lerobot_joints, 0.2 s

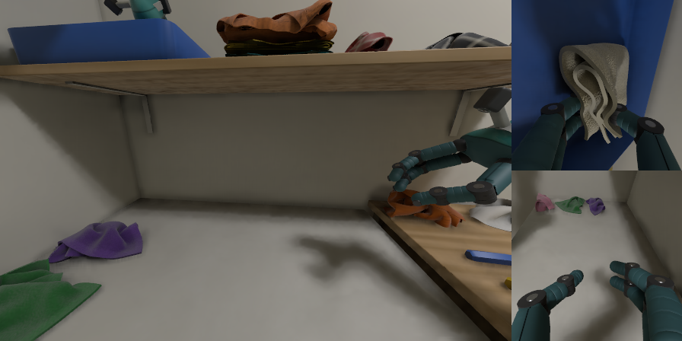R joints 32 59 -10 100 108 -75 27, 459 -225 980, 15 80 -59, 99 -10 12, 35, tips 0 -27 146, 12 26 146, -12 25 147. L joints 108 58 -74 68 79 -70 -143, 702 248 1222, 69 1 -73, 73 0 69, 4, tips 0 15 146, 12 -7 148, -12 -7 148. Torso joints 483. Base. Head 3 17. Camera 201 5 1084, 95 5 -30, 5 -100 0
{"right_j1.pos": 31.5, "right_j2.pos": 59.4, "right_j3.pos": -10.0, "right_j4.pos": 99.5, "right_j5.pos": 108.4, "right_j6.pos": -75.2, "right_j7.pos": 26.8, "right_grip.pos": 28, "right_thumb_x.pos": 0.0, "right_thumb_y.pos": -26.8, "right_thumb_z.pos": 145.6, "right_index_x.pos": 11.5, "right_index_y.pos": 25.5, "right_index_z.pos": 146.5, "right_middle_x.pos": -11.5, "right_middle_y.pos": 25.3, "right_middle_z.pos": 146.7, "left_j1.pos": 108.4, "left_j2.pos": 58.0, "left_j3.pos": -74.0, "left_j4.pos": 67.9, "left_j5.pos": 78.6, "left_j6.pos": -69.6, "left_j7.pos": -143.0, "left_grip.pos": 4, "left_thumb_x.pos": 0.0, "left_thumb_y.pos": 14.6, "left_thumb_z.pos": 145.6, "left_index_x.pos": 11.5, "left_index_y.pos": -7.4, "left_index_z.pos": 147.9, "left_middle_x.pos": -11.5, "left_middle_y.pos": -6.5, "left_middle_z.pos": 147.7, "t1.pos": 483.1, "forward.pos": 0.0, "left.pos": 0.0, "turn_left.pos": 0.0, "pan.pos": 3.0, "tilt.pos": 17.2}

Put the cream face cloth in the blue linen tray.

{"right_j1.pos": 31.6, "right_j2.pos": 59.4, "right_j3.pos": -10.0, "right_j4.pos": 99.5, "right_j5.pos": 108.4, "right_j6.pos": -75.2, "right_j7.pos": 26.8, "right_grip.pos": 28, "right_thumb_x.pos": 0.0, "right_thumb_y.pos": -26.6, "right_thumb_z.pos": 145.6, "right_index_x.pos": 11.5, "right_index_y.pos": 25.9, "right_index_z.pos": 146.3, "right_middle_x.pos": -11.5, "right_middle_y.pos": 26.1, "right_middle_z.pos": 146.3, "left_j1.pos": 108.3, "left_j2.pos": 58.2, "left_j3.pos": -73.9, "left_j4.pos": 68.4, "left_j5.pos": 79.2, "left_j6.pos": -70.5, "left_j7.pos": -143.0, "left_grip.pos": 0, "left_thumb_x.pos": 0.0, "left_thumb_y.pos": 1.9, "left_thumb_z.pos": 140.7, "left_index_x.pos": 11.5, "left_index_y.pos": 4.7, "left_index_z.pos": 142.4, "left_middle_x.pos": -11.5, "left_middle_y.pos": 4.9, "left_middle_z.pos": 142.2, "t1.pos": 483.1, "forward.pos": 0.0, "left.pos": -0.1, "turn_left.pos": 0.0, "pan.pos": 3.1, "tilt.pos": 17.3}
